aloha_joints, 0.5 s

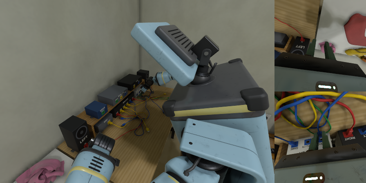R joints 96 63 -93 68 85 -37 8, 619 -535 33, 51 0 -86, 0 100 0, 13. L joints 111 67 -100 132 50 -70 73, 470 284 140, 50 0 -87, 0 100 0, 28. Torso joints 420. Base. Camera 111 492 706, 41 -77 -48, -89 -46 -1
[1.932, 1.174, -1.746, 2.303, 0.873, -1.217, 1.277, 0.25, 1.667, 1.096, -1.628, 1.189, 1.481, -0.644, 0.146, 0.12, 0.420, 0.000, 0.000, 0.000]

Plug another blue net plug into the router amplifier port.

[1.934, 1.175, -1.745, 2.304, 0.875, -1.218, 1.276, 0.25, 1.680, 1.057, -1.632, 1.130, 1.513, -0.650, 0.111, 0.00, 0.419, 0.000, 0.000, 0.000]
